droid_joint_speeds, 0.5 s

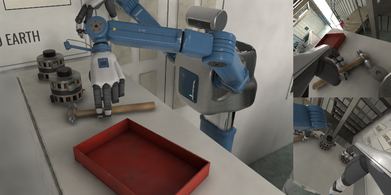R joints 138 18 -92 75 -80 94 -122, 695 5 207, 0 0 -100, 100 0 0, 136, tips 21 -16 175, 30 148 177, 6 149 178, -18 150 173, -40 147 146. L joints 131 27 -119 69 90 -107 103, 835 326 20, 0 0 -100, -26 -97 0, 29, tips 22 -45 175, 33 -95 177, 9 -94 176, -14 -57 91, -31 -56 82. Torso joints 886. Camera 1103 1093 490, -45 -76 -47, -86 51 0

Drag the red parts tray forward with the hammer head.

[0.00, 0.00, 0.00, 0.00, 0.00, 0.00, 0.00, 0.00, 0.000, 0.000, 0.000, 0.000, 0.000, 0.000, 0.000, 0.000, 0.000, 0.000, 0.000, 0.000, 0.000, 0.000, 0.000, -0.10, -0.15, 0.02, -0.31, -0.04, 0.03, -0.14, 0.64, -0.004, 0.055, 0.013, 0.004, -0.019, 0.006, 0.000, -0.020, 0.009, 0.000, 0.000, 0.007, -0.001, 0.000, 0.007, 0.000]
